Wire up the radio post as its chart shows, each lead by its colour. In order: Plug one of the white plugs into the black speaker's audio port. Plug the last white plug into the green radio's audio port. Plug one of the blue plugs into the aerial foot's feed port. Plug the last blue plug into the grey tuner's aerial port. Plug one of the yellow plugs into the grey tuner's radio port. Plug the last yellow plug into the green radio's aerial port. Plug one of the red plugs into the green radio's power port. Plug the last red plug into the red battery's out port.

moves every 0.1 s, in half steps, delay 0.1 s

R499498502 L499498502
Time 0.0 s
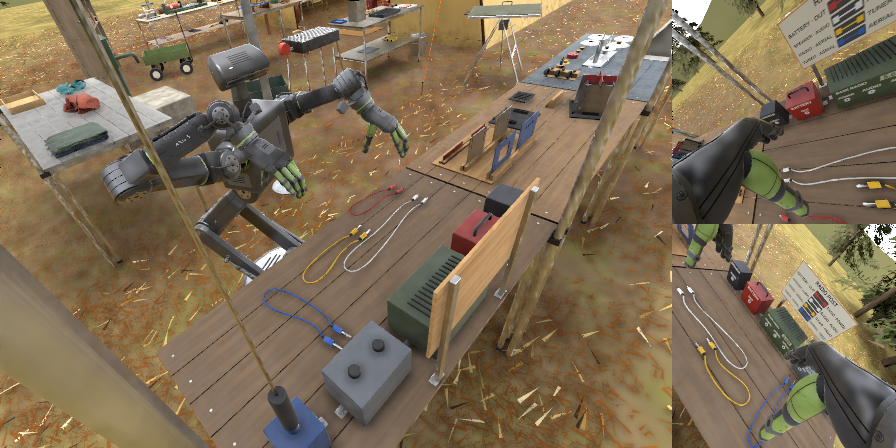C540 R450624435499600500593501463096t515488623i521606624m504606625r487607622l472604602e358602425 L521632483499600500407499536096t515512623i521394624m504394625r487393622l472396602e500608565

R499494502 L499494502
R499482502e500488500 L499484502e500486498
R499470504e500474498 L499470502e500472500
R499458504e500462498 L499458504e500460500
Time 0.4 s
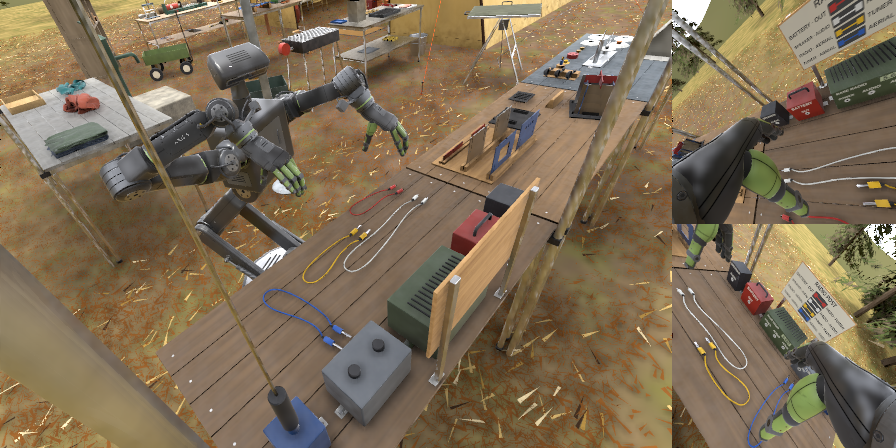C540 R450620435499600500593501463096t515488623i521606624m504606625r487607622l472604602e358599425 L521629483499600500407499536096t515512623i521394624m504394625r487393622l472396602e500605565

R499450504e500456500 L499450504e498454499
R499444502e501452504 L499444502e497452497
R499450502e500456502 L499450502e497456497
R499456502e500462500 L499456502e500460498
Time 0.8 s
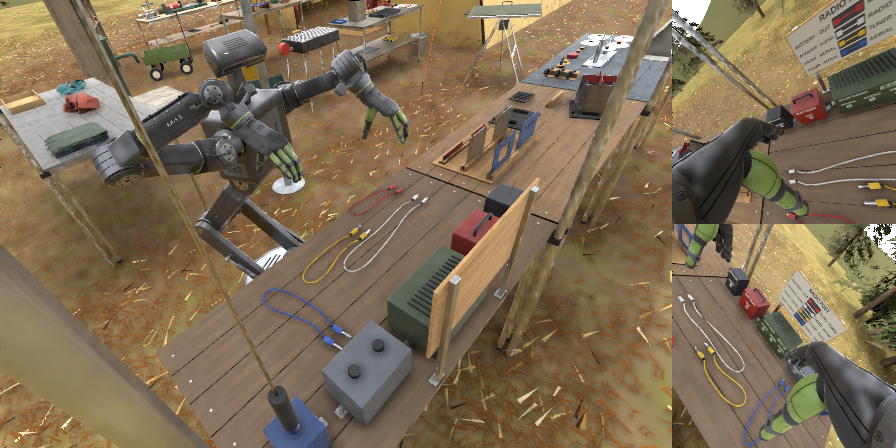C540 R450609435499600500593501463096t515488623i521606624m504606625r487607622l472604602e358588426 L521618483499600500407499536096t515512623i521394624m504394625r487393622l472396602e500595564

R499458502e500462498 L499458502e500460498
R499458502e500462498 L499458502e500458498
R499456504e500462498 L499458502e500458498
R499456504e500460500 L499456504e500458498
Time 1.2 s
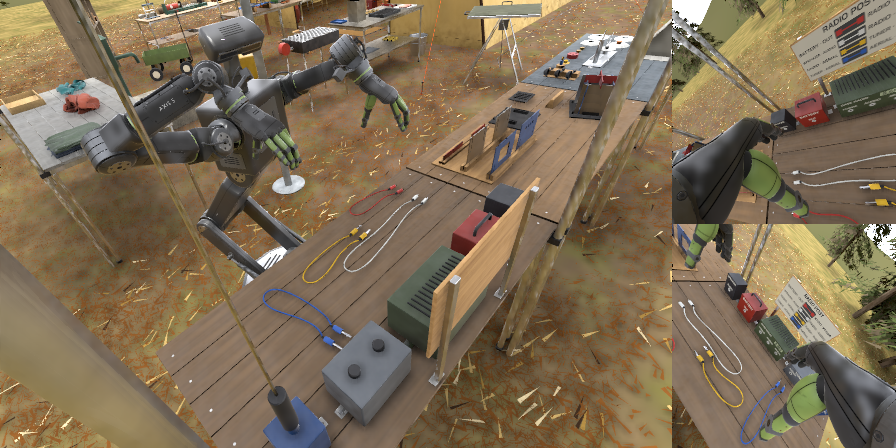C540 R450600435499600500593501463096t515488623i521606624m504606625r487607622l472604602e358579426 L521609483499600500407499536096t515512623i521394624m504394625r487393622l472396602e500586564

R499458502e500460500 L499456504e500458498
R499460502e500464498 L497458503e500460498
R499458502e501464498 L497460503e500460498
R499464504e501468496 L499466502e502464500
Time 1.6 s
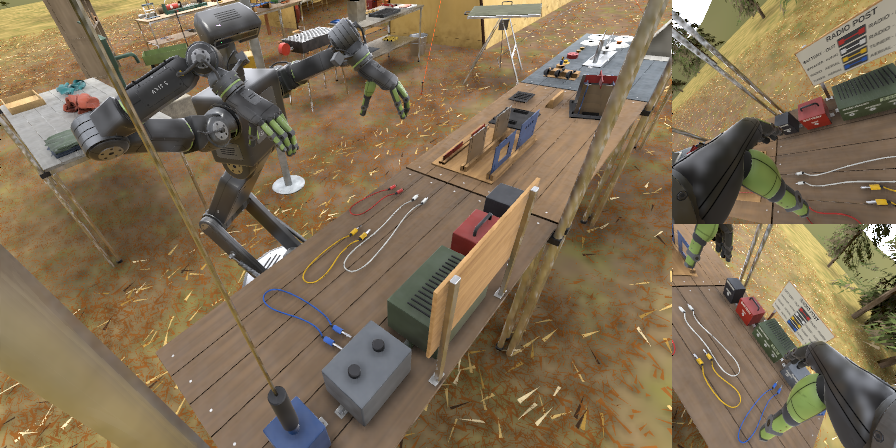C540 R450591434499600500593501463096t515488623i521606624m504606625r487607622l472604602e358570426 L521600483499600500407499536096t515512623i521394624m504394625r487393622l472396602e500577564

R499478504e500478494 L499478504e502474501
L499492504
R499496502
hold
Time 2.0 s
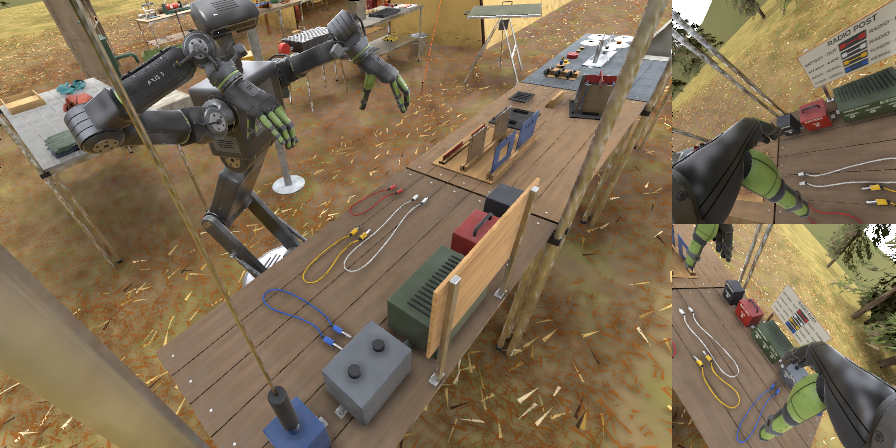C540 R450589434499600500593501463096t515488623i521606624m504606625r487607622l472604602e358567425 L521598483499600500407499536096t515512623i521394624m504394625r487393622l472396602e501574565

hold
hold
B501501499
B506506493
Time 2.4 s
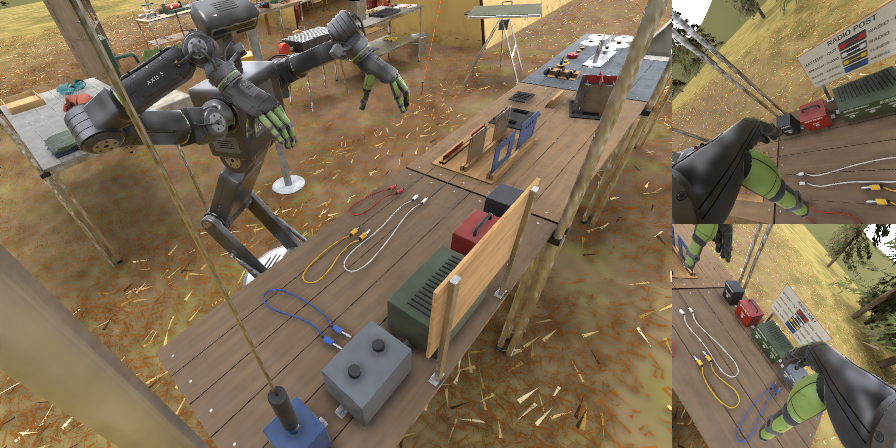C540 R450589434499600500593501463096t515488623i521606624m504606625r487607622l472604602e358567425 L521598483499600500407499536096t515512623i521394624m504394625r487393622l472396602e501574565

B514515483
B523524472
B531531462
B537537455
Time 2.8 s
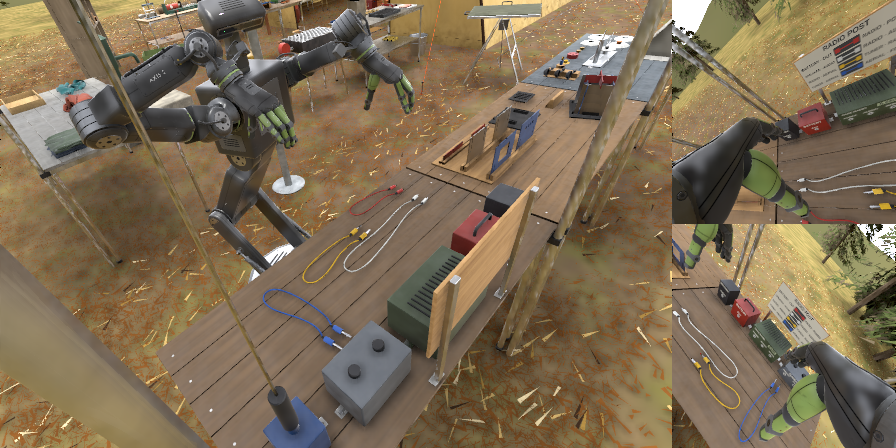C540 R451589436500600500590500457096t515488623i521606624m504606625r487607622l472604602e360566431 L525597479500600500409500542096t515512623i521394624m504394625r487393622l472396602e509574564

B542541450
B544543448
B545544446
B543543448
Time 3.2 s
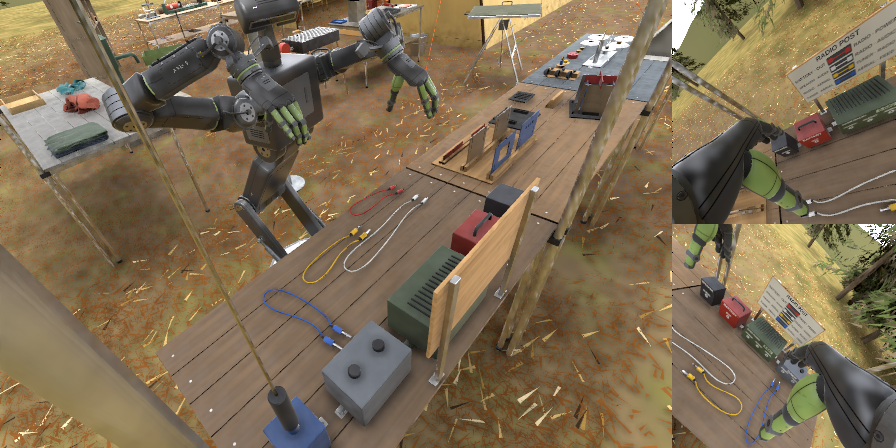C540 R460589439499600500583501444096t515488623i521606624m504606625r487607622l472604602e367567447 L540598471499600500417499555096t515512623i521394624m504394625r487393622l472396602e534574556

B540539452
B535534458
B528528465
B520521475
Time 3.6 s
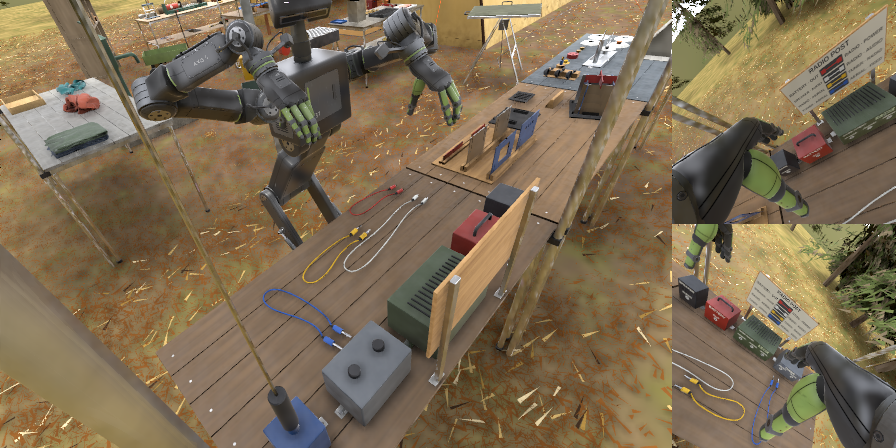C540 R467589440499600500573501432096t515488623i521606624m504606625r487607622l472604602e377568465 L551598459499600501426499568096t515512623i521394624m504394625r487393622l472396602e561573543

B511512486
hold
hold
hold
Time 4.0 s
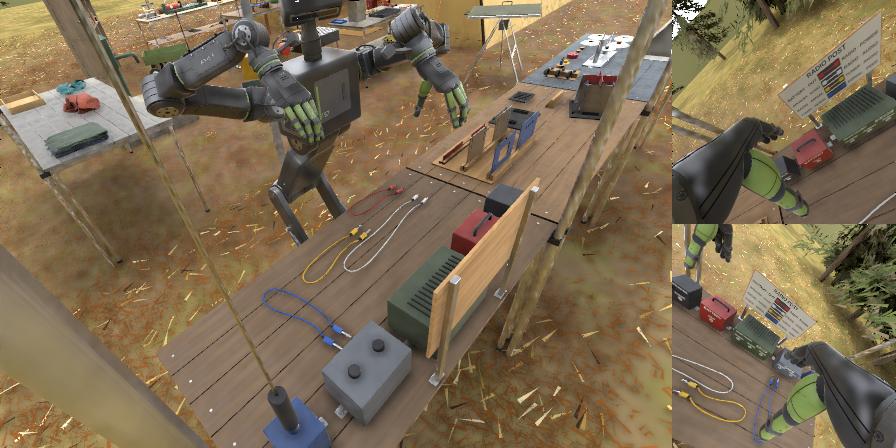C540 R468589441499600500571501430096t515488623i521606624m504606625r487607622l472604602e379568467 L552598458499600500428499569096t515512623i521394624m504394625r487393622l472396602e565573541

hold
hold
hold
hold
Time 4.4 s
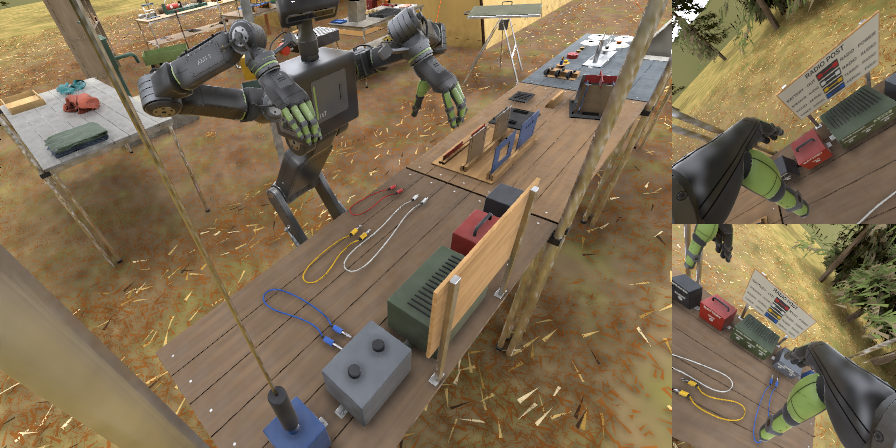C540 R467589440499600500571501430096t515488623i521606624m504606625r487607622l472604602e379567467 L552598457500600501428499569096t515512623i521394624m504394625r487393622l472396602e564574541

hold
hold
L497496503
L501498504
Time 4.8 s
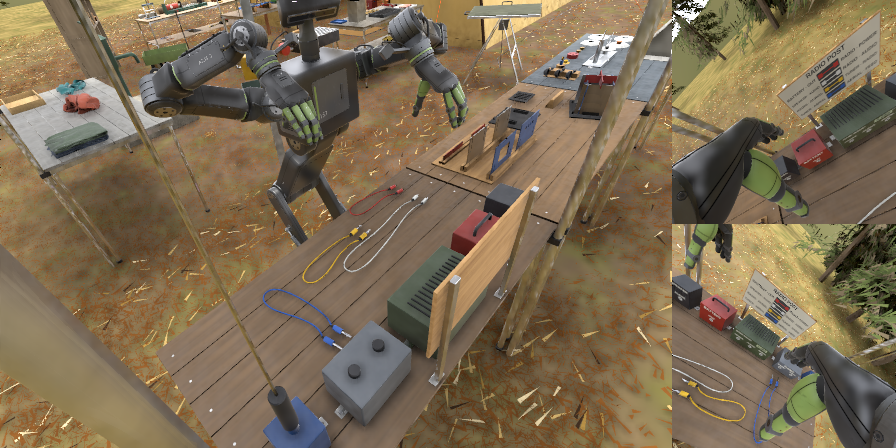C540 R467589440499600500571501430096t515488623i521606624m504606625r487607622l472604602e379567467 L552597457500600501428499569096t515512623i521394624m504394625r487393622l472396602e564574541

Li499500500m500513500r500505501
Li497500500m500539491r500528499l501515506
Li495500500m501556468r501560477l505546502
Li495500500m502545454r502557452l507562477
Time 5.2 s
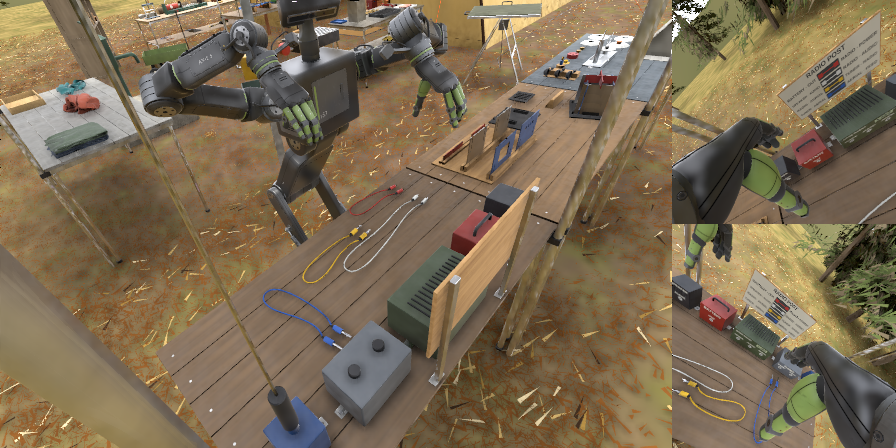C540 R468589440499600500571501430096t515488623i521606624m504606625r487607622l472604602e379567467 L552598457499600500428499569082t515512623i518395624m504435614r485429618l473417609e565574541

Lm502521461r505531448l506545454
Lr502506469l504516459
Lr500500490l501501481
Lr500500498l501500497
